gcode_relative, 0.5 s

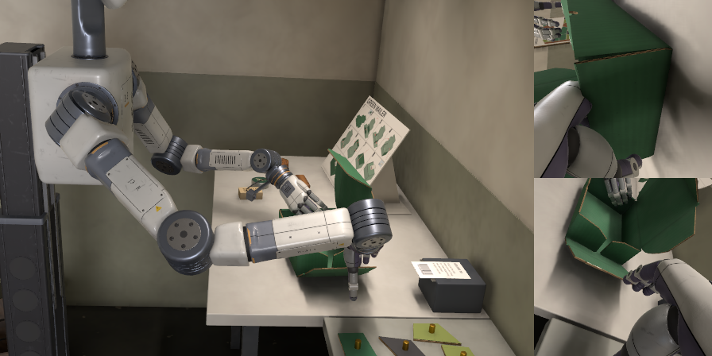R 625 -308 112, 6 13 -99, 16 98 14, 96, tips 15 -12 123, 21 106 124, 4 106 125, -12 107 121, -28 105 102. L 618 132 39, 80 -3 -59, 3 100 -1, 30, tips 15 -25 124, 21 -70 125, 4 -69 125, -12 -70 121, -28 -72 109. Base. Camera 348 -1442 745, 7 93 -35, 100 -6 5

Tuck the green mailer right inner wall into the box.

T1 G91 G1 X8.1 Y5.5 Z-42.8 A0.8 B-2.3 C12.6 S96.0
T2 G91 G1 X0.0 Y0.0 Z0.0 A0.0 B0.0 C0.0 S30.1
